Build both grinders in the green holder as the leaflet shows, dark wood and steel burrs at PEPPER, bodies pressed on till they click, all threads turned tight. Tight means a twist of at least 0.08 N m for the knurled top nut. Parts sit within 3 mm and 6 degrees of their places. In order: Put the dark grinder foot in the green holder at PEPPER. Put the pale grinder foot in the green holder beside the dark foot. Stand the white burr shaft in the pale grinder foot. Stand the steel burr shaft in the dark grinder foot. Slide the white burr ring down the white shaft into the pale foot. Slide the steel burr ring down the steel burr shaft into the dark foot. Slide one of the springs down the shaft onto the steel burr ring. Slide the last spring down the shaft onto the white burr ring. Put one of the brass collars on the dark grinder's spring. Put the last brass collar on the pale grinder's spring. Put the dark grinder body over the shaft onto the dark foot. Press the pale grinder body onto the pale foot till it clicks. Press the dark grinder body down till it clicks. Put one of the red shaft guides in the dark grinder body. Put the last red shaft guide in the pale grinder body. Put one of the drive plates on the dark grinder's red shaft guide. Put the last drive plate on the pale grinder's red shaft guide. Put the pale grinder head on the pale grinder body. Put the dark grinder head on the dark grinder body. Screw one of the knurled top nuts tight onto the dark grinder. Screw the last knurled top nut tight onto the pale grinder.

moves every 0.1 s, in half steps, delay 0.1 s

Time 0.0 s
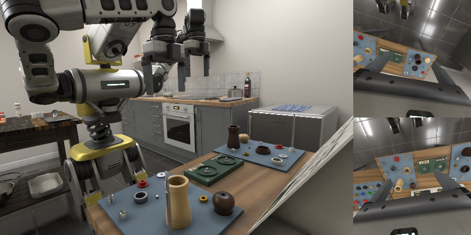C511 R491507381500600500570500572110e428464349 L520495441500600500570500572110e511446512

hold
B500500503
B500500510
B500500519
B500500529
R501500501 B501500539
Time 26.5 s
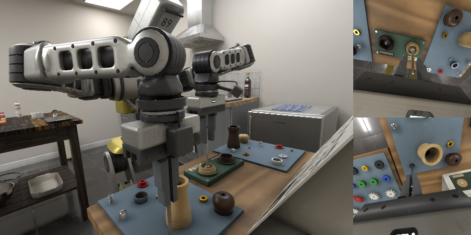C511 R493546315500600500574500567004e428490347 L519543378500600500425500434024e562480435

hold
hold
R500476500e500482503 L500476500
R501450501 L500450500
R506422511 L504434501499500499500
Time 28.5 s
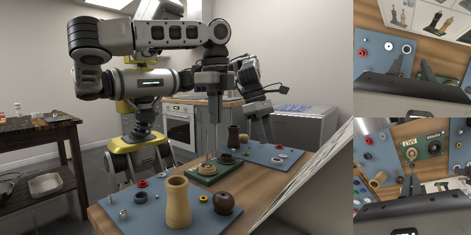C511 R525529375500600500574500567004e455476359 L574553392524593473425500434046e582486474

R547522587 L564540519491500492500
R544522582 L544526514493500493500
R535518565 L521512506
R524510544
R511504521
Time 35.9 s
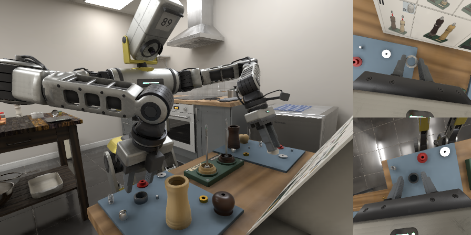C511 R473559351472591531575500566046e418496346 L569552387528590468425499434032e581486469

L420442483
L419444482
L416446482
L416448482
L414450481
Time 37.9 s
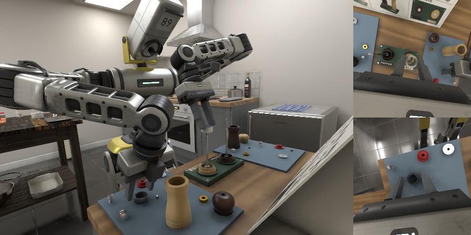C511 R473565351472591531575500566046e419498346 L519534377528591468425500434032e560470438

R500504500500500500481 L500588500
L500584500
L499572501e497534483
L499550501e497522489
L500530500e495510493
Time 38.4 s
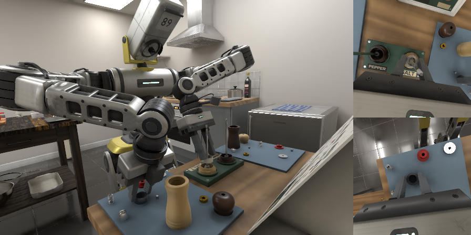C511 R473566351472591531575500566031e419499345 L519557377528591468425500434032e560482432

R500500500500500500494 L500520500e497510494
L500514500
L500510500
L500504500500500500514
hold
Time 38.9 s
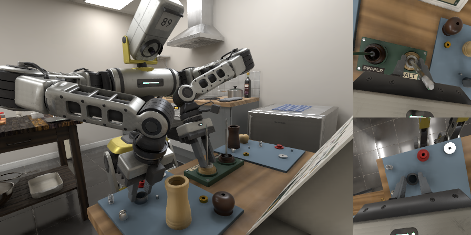C511 R473566351472591531575500566031e419499346 L519561377528590468425500434033e559484431

hold
hold
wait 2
R501486501 L500476500
R503470503 L500448500
R509462505500502500500 L500420500
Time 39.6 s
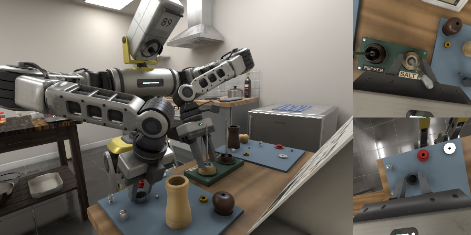C511 R473564351472591531575500566031e419498346 L519557377528591468425500434046e560481433

R513462509500504500500 L500404500
R522460515500508500500 L500396500
R529460522500510500500 L501400501501500499479e495448523
R535458527500510500500 L503422503e495458520
R538460527501512499500e524476503 L509446505e501474520
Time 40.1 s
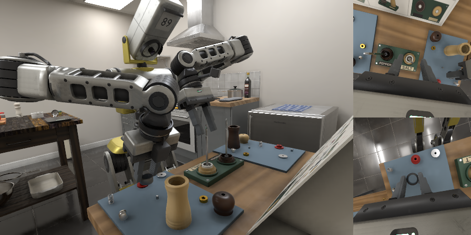C511 R478553355474591533579501562031e422493346 L519531377528590468425500434031e560469439

R541462530501514499500 L520470516500498500500
R541460530500514500500 L536486528500496500500
R542460531500512500500 L556494546500496500500
R542462531500512500500 L573498559500494500500
R542462531500514500500 L582498568500494500500
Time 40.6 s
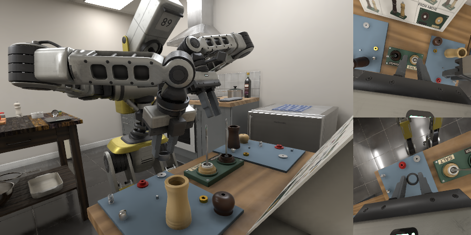C511 R490542363478591536586500552031e430488347 L529525385529591469427500432025e569468452

R544462529500514500500 L583500569500494500500
R544462529500514500500 L579512568500492500500e541520598
R542462531501512499500 L576528565500492500500e533528594
R542462531501512499500 L572546561501494499500e529542587
R542466531500514500500 L567560557503496500500e521550580
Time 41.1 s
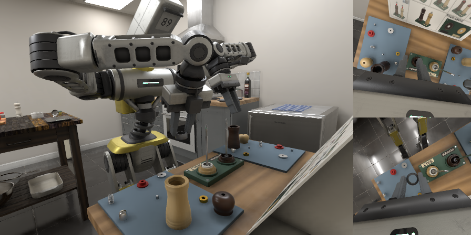C511 R501531371483591539591500541031e439483350 L551529403531590470431499427025e580476478

R542468531500514500500 L567562554500494500500e513550580
R544470529500514500500 L566562555500494500500
R538480527500512500500 L566562555500494500500
R531488523500510500500 L566564555
R526494519500508500500 L564562554501496499500
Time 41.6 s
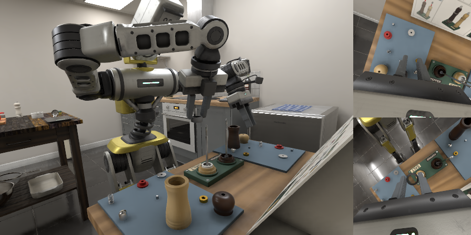C511 R513524379487591540596500529031e448480354 L570547418532591472435499424025e581490502

R526496519500508500500 L561558551501494499500
R529500519501510499500 L548546542
R532502521501510499500e523494513 L534532528500496500500
R536502525500512500500 L516514512
R539502528499512499500 L504504504
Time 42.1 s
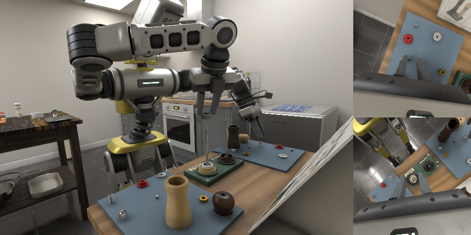C511 R521524385491590542598500520031e454479358 L583559429533591474438500422025e578497514

R545504531499514499500
R548506534500516500500
R545506531500514500500
R535504524500510500500
R526502519501510499500
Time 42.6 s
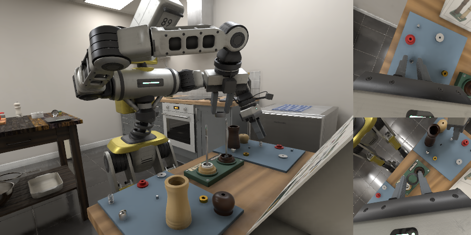C511 R533525393496591542600500508031e463480364 L583559430533591474438500422025e578497514

R522502515501508499500
R513502509
hold
hold
hold
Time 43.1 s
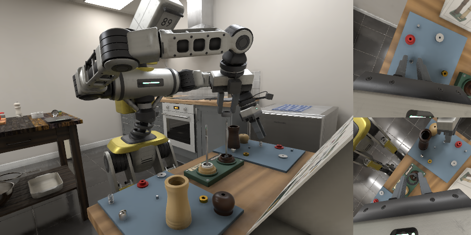C511 R536525396499591543600500503031e465480365 L583559430533591474438500422025e578497514

R500514500 L497518500
R501532501 L496532499
R500556500 L499532499
R500576500 L500522500
R500586500e501536493 L500510500
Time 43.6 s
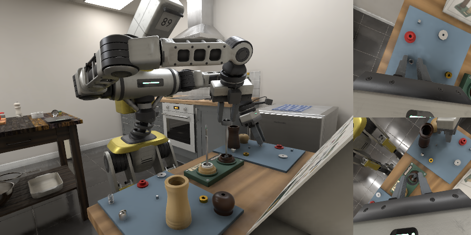C511 R537537396499591543600500503031e466486364 L582565429533591474438500422025e578498512

R500588500 L500504500500500500483
R499582499
R499572499
R500550500
R501532501 L500500500500500500496
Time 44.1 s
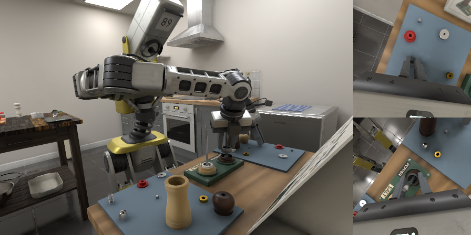C511 R536557396499590543600500503031e467496363 L582566429533591474438500422011e578498512

R500520500
R500516500
R500510500
R500504500499500501515
hold
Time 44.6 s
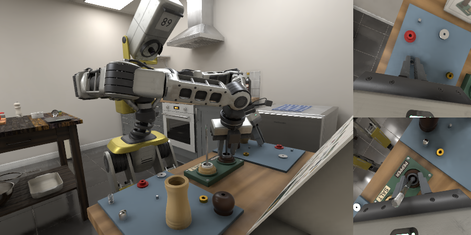C511 R537561396498591542600500503043e467498364 L582566429533591474438500422011e578498512

R500500500500500500500
hold
hold
R500500500
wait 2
R500476500 L500486500
R500448500 L499472499
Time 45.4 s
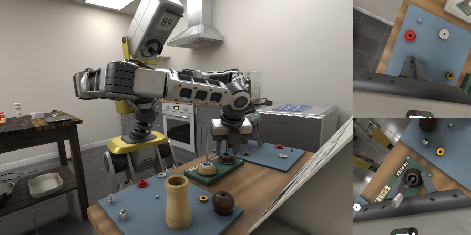C511 R536561396498591542600500503046e467497363 L582565429533591474438500422011e578498512

R500422500 L491464495
R500404500 L485462489
R500396500e495442506 L478458482e505480483
R497402497500502500479e493444507 L472458477
R486422492500504500500 L466462472
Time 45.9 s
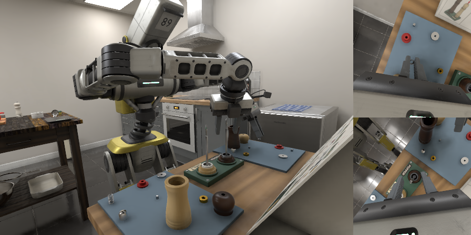C511 R536537396499591542600500503044e465483364 L578555427533591474438500422011e579494509

R470444483500510500500 L460466466
R445466468500518500500 L456466462
R425482458500524500500 L455466464
R416492452501526501500 L455468464e506466443
R419498452501524501500 L455468464e502462439
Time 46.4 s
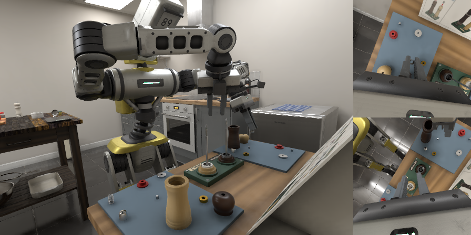C511 R523525388506591541599500487025e445478354 L567545417533591474438500422011e582487493

R436504463500518500500 L458468463
R454510473500514500500 L458468463
R457518473501514501500 L456468465
R446528467501518501500e433508487 L456466465
R433538460500520500500 L456466462
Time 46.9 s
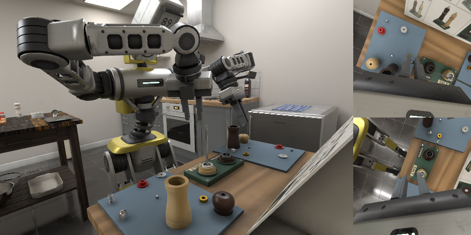C511 R507528379512591541596500471025e426479349 L555536407533591474438500422011e580478477

R425546458500522500500 L456468462
R420550454500524500500 L456470465
R420550454500526500500 L458470466e477472451
R420550454500524500500 L463474469e477472460
R420550454499524501500 L469478474
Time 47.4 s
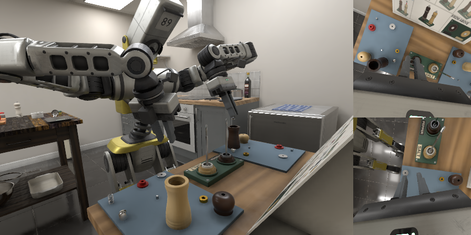C511 R486541367522590537586500450025e399487349 L543528398533591474438500422011e574470462

R422550452500524503500 L475484480
R422550452500524500500e419524531 L481488485
R423550453500524500500 L490494490
R426546456500524500500
R442538465499518501500
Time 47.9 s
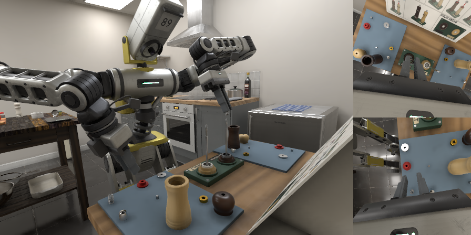C511 R464555354530590531572500431025e378494358 L538524394533591474438500422011e571468458

R459526476499512501500
R480512489
R493504496
hold
hold
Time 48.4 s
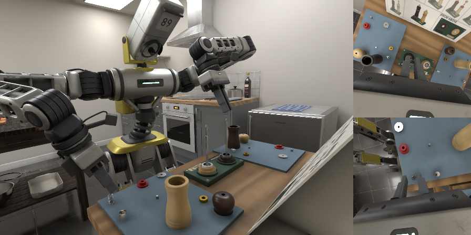C511 R456559350532591528567500426025e373496361 L538524394533591474438500422011e571468458

R504516501 L501508501
R504532501 L503516500
R503532500 L503522500
R501522499500502500500 L500524500
R500510500 L500538500
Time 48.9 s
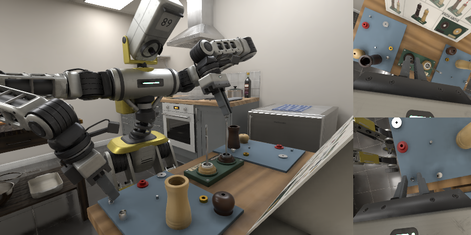C511 R457565350531591528567500426025e375497360 L538528394533591474438500422011e572470457

R500504500500500500483 L500554500
R500500500 L500564500
L500570500
L500572500e504530484
L500572500e502530483
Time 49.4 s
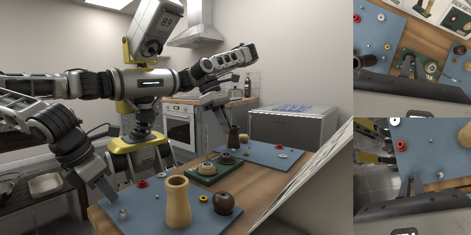C511 R457566350532591528567500425011e375498360 L538544394533591474438500422011e573478453

R500500500500500500497 L500564500e502528486
R500502500500500500504 L500552500
L500534500
L500520500
L500508500
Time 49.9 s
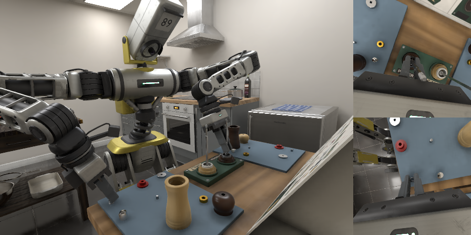C511 R457566350532591528567500425011e375498360 L538558394533591474438500422011e574485450

L500502500500500500514
hold
hold
hold
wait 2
R501478501 L500476500
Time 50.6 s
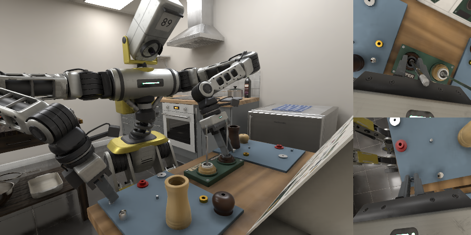C511 R457566350532591528567500425011e375498360 L538559394533591474438500422025e573485450

R507458504500504500500 L500450500
R526448513500512500500 L499422501
R546450521500518500500e518476489 L500404500
R565452527500524500500e532472480 L500398500
R576454535500530500500 L501402501500500500507
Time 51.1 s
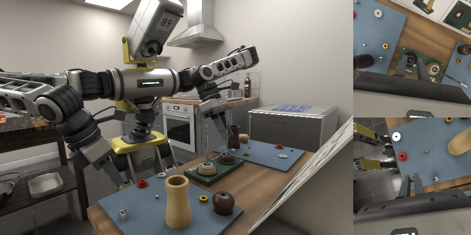C511 R464555353534591524559500419011e378493358 L538540394533591474438500422025e573474455

R581456539501532499500 L507422504500496500500
R581456537501532499500 L513446509500490500500
R581456537501532499500 L523472516500482500500
R581456537500532500500e574454482 L530488520500476500500e502490521
R581456537500534500500e580446487 L529498519500478500500
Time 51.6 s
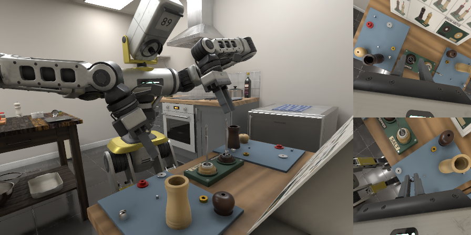C511 R486542363540591514532500405011e395484351 L542525396535591477446500416032e573468461

R579456535500534500500 L520502513500484500500
R579456535501534499500 L516512512500486500500
R578456537501532499500 L518524513500486500500
R576456535501532499500 L526546519500480500500
R572460534500530500500e584450524 L535566524500472500500
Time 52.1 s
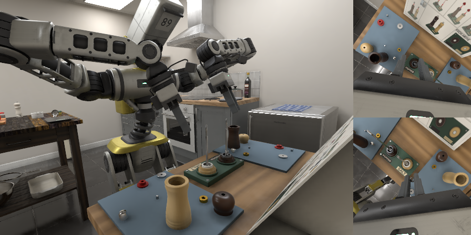C511 R508530373542591501502500400011e419470351 L548528400539591483460500408032e575471463

R558470526500524500500 L539582528500468500500
R538482518500516500500 L541588530500468500500
R517492508501508499500 L535592527500472500500
L529592522501476499500e511540497
R500500500 L519574515501484499500e505530491
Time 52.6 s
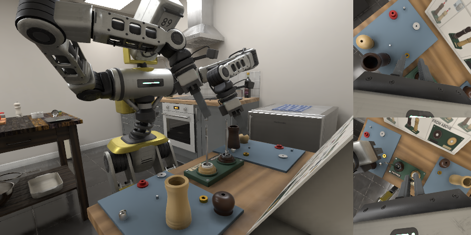C511 R520525378542591494486500401011e430464355 L558552408542591495487500401032e579483464

R500500500 L510550510500490500500e504522496
L506524505
hold
hold
hold
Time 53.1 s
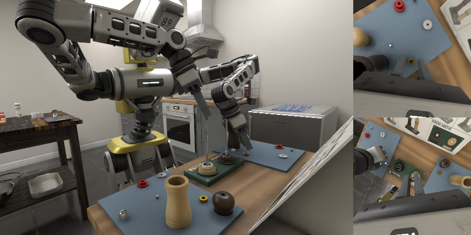C511 R520525378542591494486500401011e430464355 L560561410542591497494500400032e580486464

hold
R499508499 L499516499
R497516497 L497532497
R499522499 L497532497
R500526500 L499522499
R500538500
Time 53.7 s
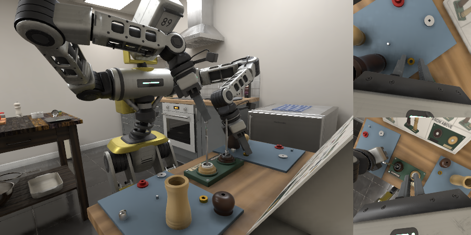C511 R519527378542591494486500401011e430466355 L560566409542591497494500400032e579488462

R501552499 L499504501500500500482
R500564500 L500500500
R500572500
R500574500e518522495
R500572500e520524496 L500500500500500500493
